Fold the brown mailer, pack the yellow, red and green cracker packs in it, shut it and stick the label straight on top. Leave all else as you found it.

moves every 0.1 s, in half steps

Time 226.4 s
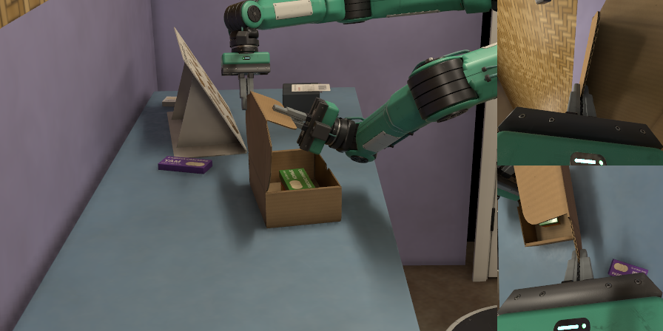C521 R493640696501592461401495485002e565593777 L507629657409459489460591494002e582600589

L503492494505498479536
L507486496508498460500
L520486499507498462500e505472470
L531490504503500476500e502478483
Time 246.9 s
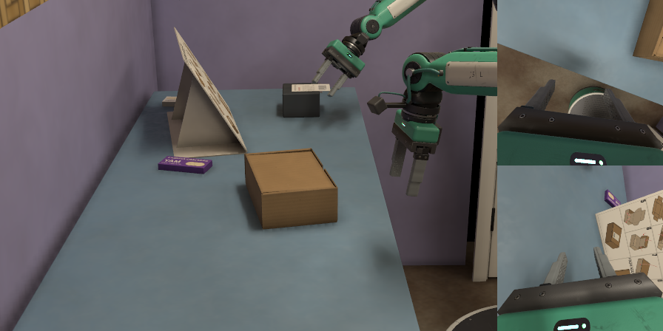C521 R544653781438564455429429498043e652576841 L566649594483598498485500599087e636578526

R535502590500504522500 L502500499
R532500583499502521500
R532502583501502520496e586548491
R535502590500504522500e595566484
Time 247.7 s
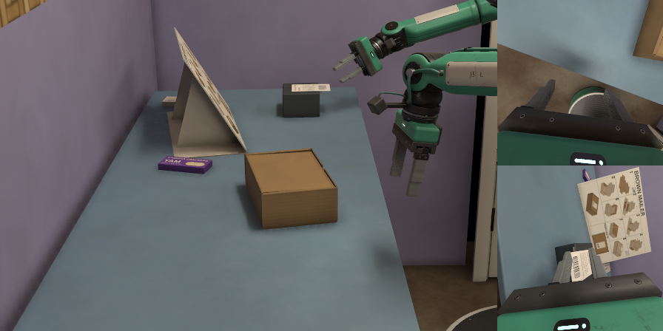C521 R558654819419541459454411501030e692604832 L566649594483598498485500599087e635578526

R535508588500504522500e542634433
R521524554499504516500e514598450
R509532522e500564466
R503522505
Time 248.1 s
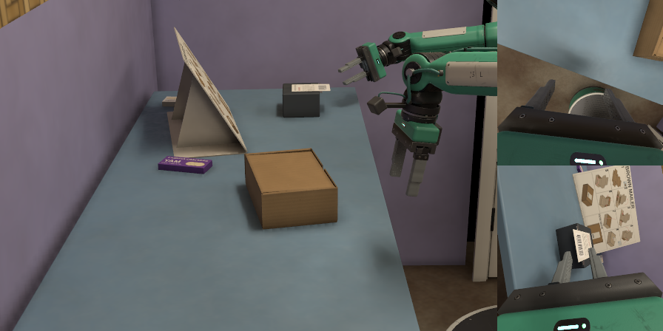C521 R562658832413531461465406502030e697626821 L566649594483598498485500599087e635578526

R503504501501500502500
hold
R502496499
hold
hold
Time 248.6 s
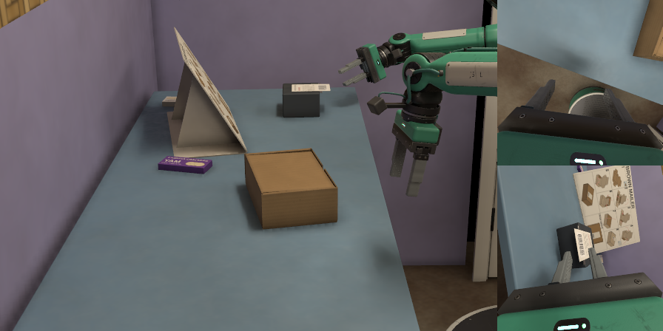C521 R562659832413531461466406501030e696628820 L566649594483598498485500599087e635578526

L501500497
R500496500
hold
hold
hold
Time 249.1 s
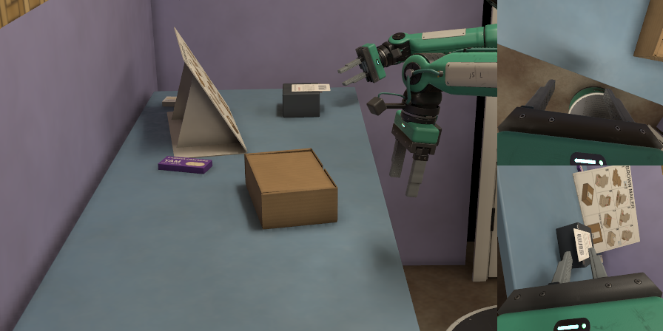C521 R562659832413531461466406501030e696627820 L566650593483598498485500599087e635578526

R487506496500502500500
R470512491500504500500
R461514486
R463512485e471516504
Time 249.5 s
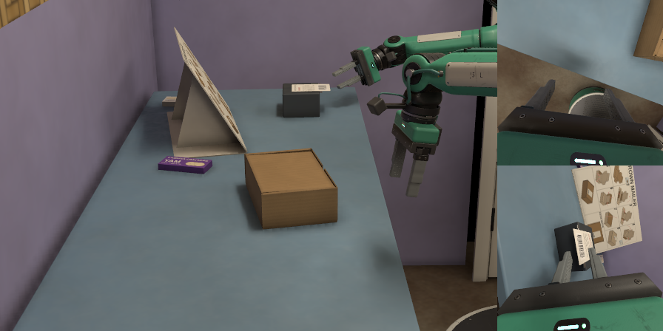C521 R558661831413531463466406502030e692629821 L566649593483598498485500599087e635578526

R468510485e471524497 Le496494502
R475510486e476520497
R486504491e486508498
Re494502501
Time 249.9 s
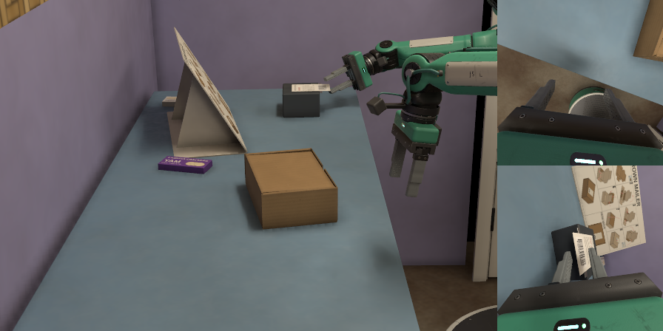C521 R551664828413531463466406502030e687633821 L566649593483598498485500599087e635578526

hold
R503498501500500500470
hold
hold
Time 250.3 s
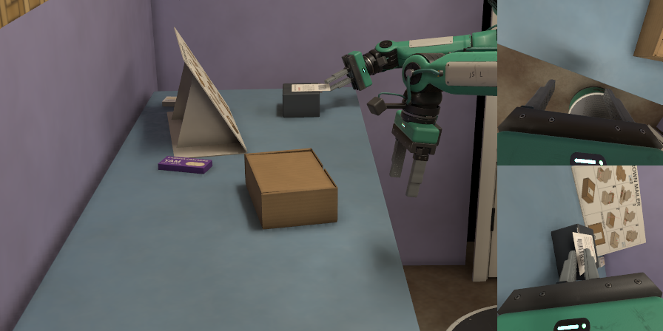C521 R551664828413531463466406502014e687633821 L566649593483598498485500599087e635578526

hold
R504508498
hold
hold
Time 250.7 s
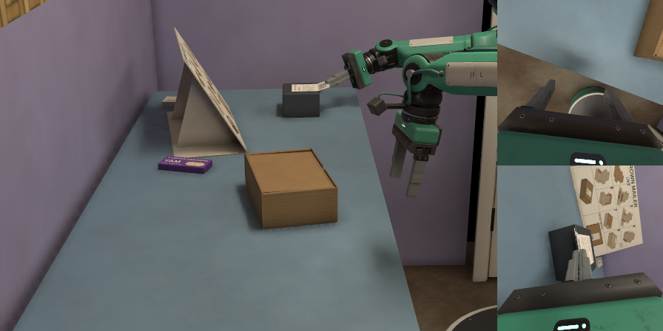C521 R551662828412530463467405501000e687633820 L566650593483598498485500599087e635578526

R514500497
R526486498
R537458497
R535430498
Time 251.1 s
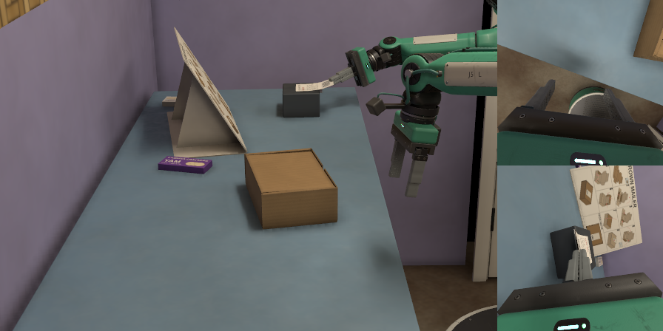C521 R555659828412531463466406502000e692631820 L566650594483598498485500599087e635578526

R525428496
R517444498
R510468497
hold
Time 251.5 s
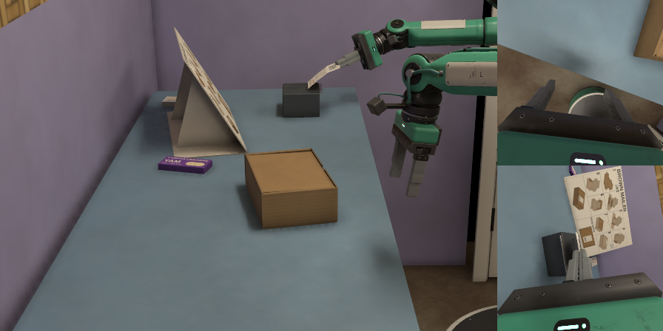C521 R558648827413531463466406502000e696624822 L566650593483598498485500599087e635578526

R502496499
hold
R502494499 L500496500500500500497
R502472499 L497480506499506498497
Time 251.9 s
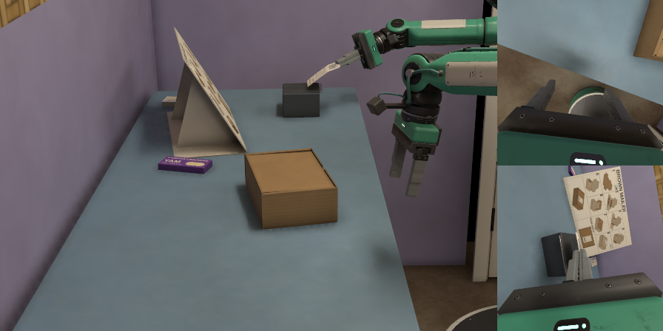C521 R558647827413531463466406502000e696624822 L566649593483598498485500599084e635578526

R500452491e505470513 L489464517497516499491
R493454456501498502500e504466516 L464470544496534497500
R485468420 L441486569495548494491
R478482397500496504500 L427494585494556492500
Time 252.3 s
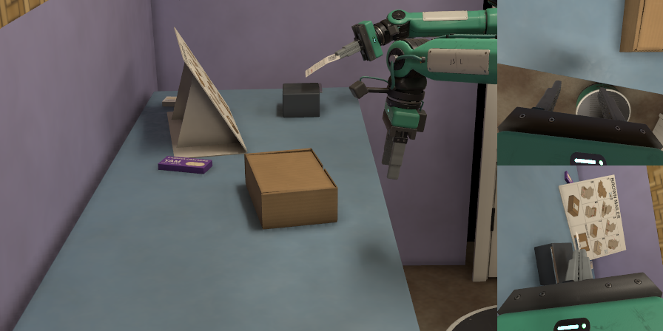C521 R557639821413531462466406502000e697618825 L561644600484599498502502600066e624575532

R476492389498496505500 L425496586495556494490e398490573
R478496385498496505500 L429494584495556494500e406486579
R478496385500496504500 L431494583495556496491
R478496385500496504500 L430494586495556496500
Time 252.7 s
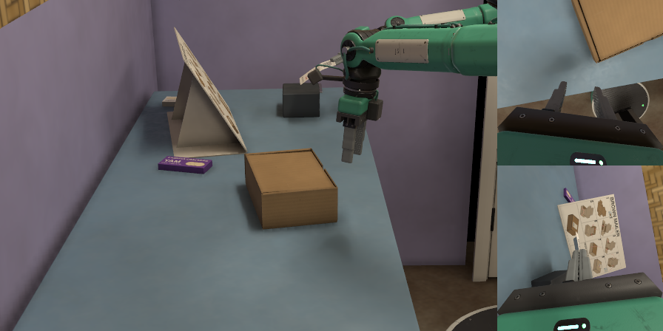C521 R552638798413528460469405501000e691612830 L544644618490599499542505591047e604573548

R477496386500496504500 L429494584495556496490
R477496386500494504500e380378556 L428496583497556495500
R478496385500494504500e353380543 L428496583498558496490
R477496383500496504500e344410525 L429494584498558496500
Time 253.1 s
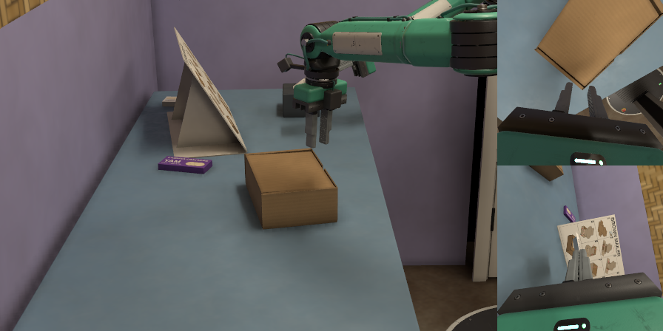C521 R547638775413525457472404500000e668589840 L529643636494600500575504566028e589574567

R478500385500496504500e345450506 L431496583498556496491
R479498387 L430494582500556496500
R478496385500496504500 L432496578500554496496
R477496386500496504500 L451504557498542496500
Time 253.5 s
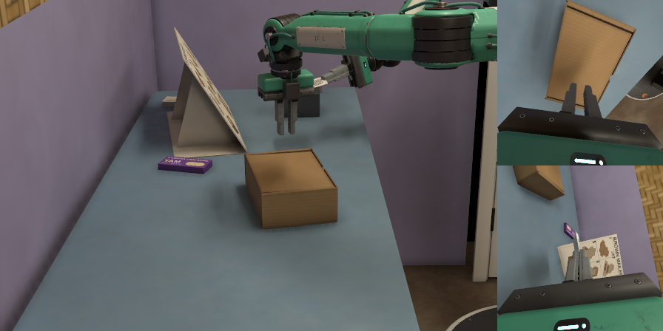C521 R541639748414523454475403499000e638583839 L512642656499600501597500526014e579577591

R478496385500496504500e367514461 L470514534499528498500
R478496385500496504500e368516449 L488510511
R480496384500496504500e370520437 L498502501501504502500
R478494385500498504500e374514431 L503498496
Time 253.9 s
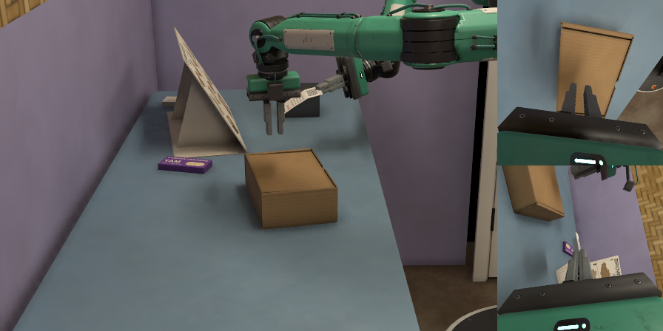C521 R535638723415520452478402499000e610586829 L507645660501600500599499513014e577579599

R477498386500498504500
R477498386500496504500
R478498388500496504500
R479496387500496504500
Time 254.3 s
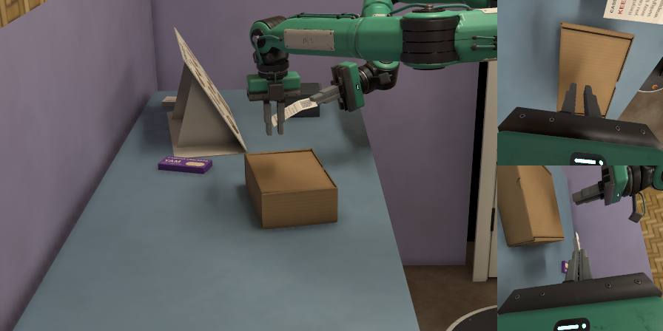C521 R531638702415518450480402498000e587590811 L507645660500600500599500513014e577579599

R479498387498496505500
R478498385
R478500388500496504500
R480516397
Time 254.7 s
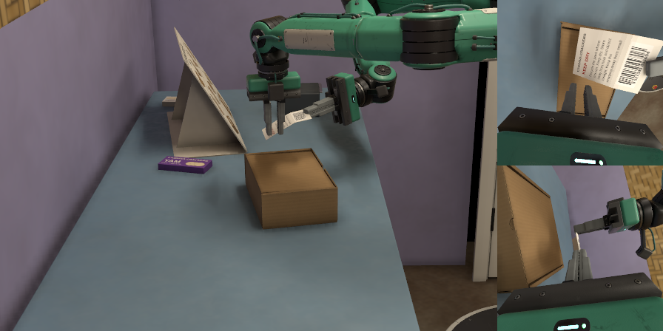C521 R525638676416514448484401499000e571594790 L507645660500600500599500513014e577579599

R485536415500498504500
R489552445
R497552481
R503534501500498500500
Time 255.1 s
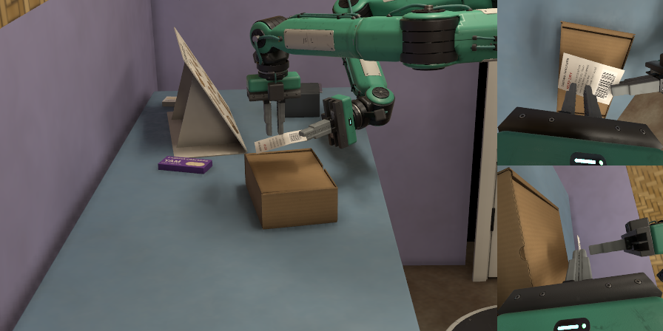C521 R522648664416513447486401498000e567602778 L507645660500600500599500513014e577579599

hold
hold
hold
hold
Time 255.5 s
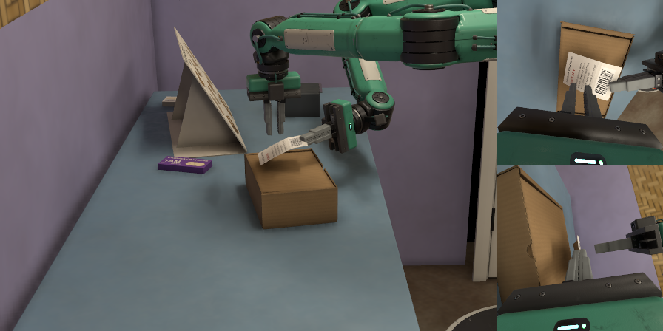C521 R523649664417513446486401499000e567603778 L507645660500600500599500513014e577579599

hold
R505506497500494500500
R510514493500490500500
R511518492501488502500e499500498
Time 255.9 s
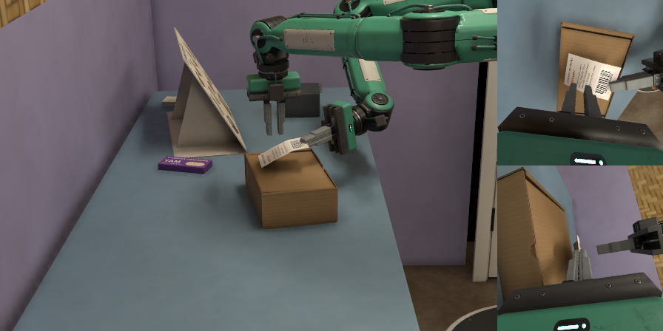C521 R523651663419513443486401498000e567603778 L507645660500600500599500513014e577579599

R511518492500490500500e499502498
R511520494501494497500
R512524498 L502500499
R511522499502498495500 L499514498500498500500
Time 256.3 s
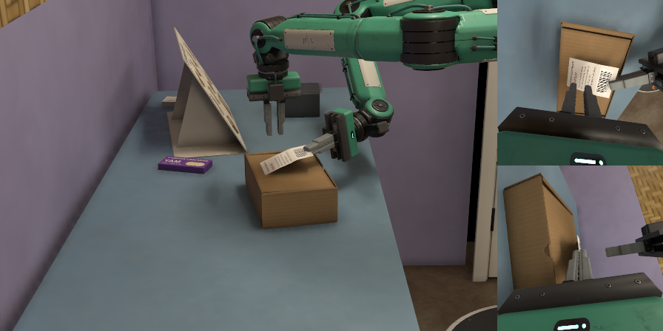C521 R525656662422514440485401497000e568604778 L507645660500600500599500513014e577579599

R509520500503498492500 L495536498e498516517
R504516500503500492500 L495560498500496500500
R502512499 L495572498
R502506499501500497500 L499568498
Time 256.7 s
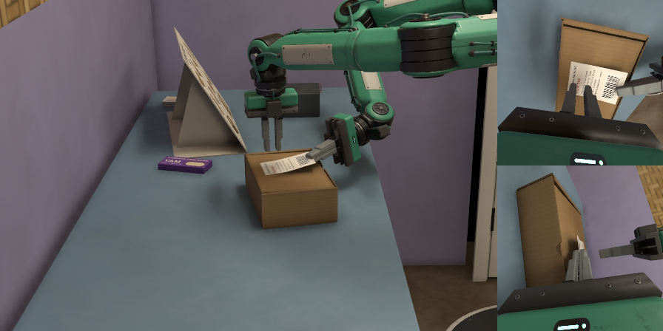C521 R526660662423518439480402496000e568605778 L506656660501600500599499515014e577585602

L499552498
L502536499
L504524498
L504512500
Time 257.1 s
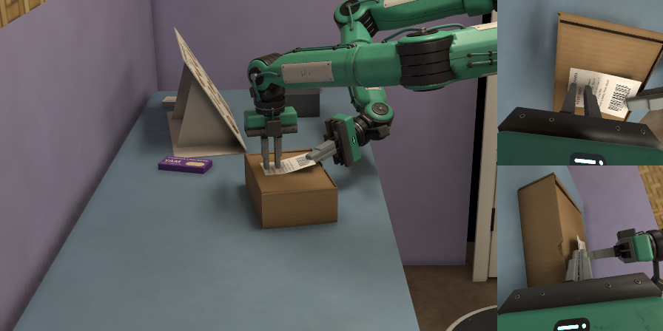C521 R526660663423519439480402495000e568605778 L506665660500600500599500515014e577590603

hold
hold
R502498499500500500515
hold
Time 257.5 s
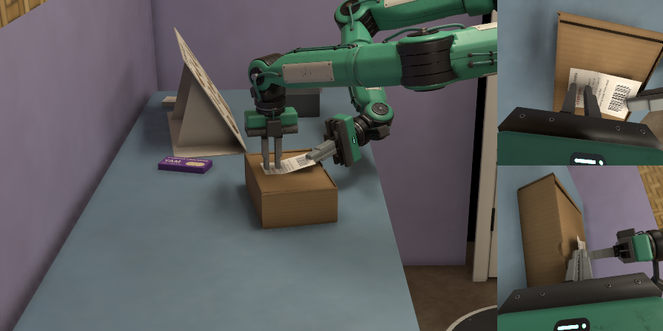C521 R526660662423519439480402496010e568605778 L506665660500600500599500515014e577590603

hold
hold
R504496498
R504492498
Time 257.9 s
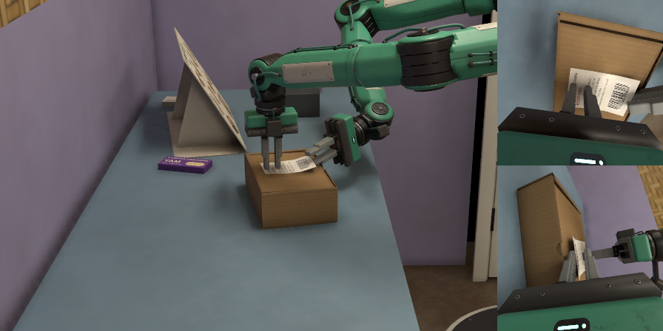C521 R526660662423519439480402496015e568605778 L506665660500600500599500515014e577590603

R509488500
R515490503
R522494502
R524496503
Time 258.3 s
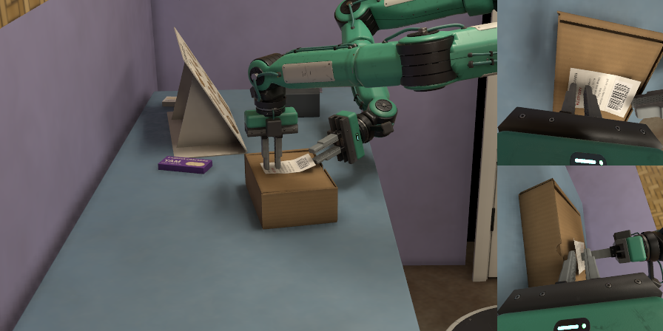C521 R529658663423519439480402495015e568604779 L506665660500600500599500515014e577590603

R527492504
R531488504
R539480505
R550474505
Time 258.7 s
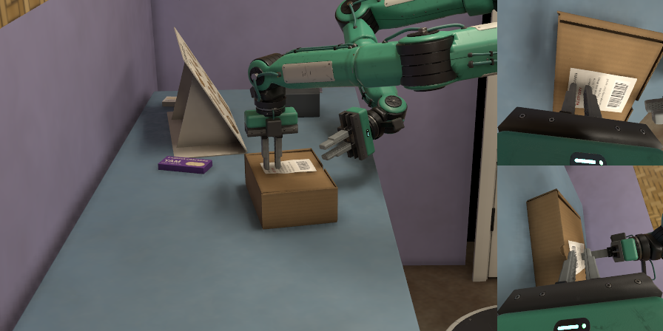C521 R535656664423519439480402495015e569604780 L506665660500600500599500515014e577590603

R555472505
R546476506
R529484503
R513494500
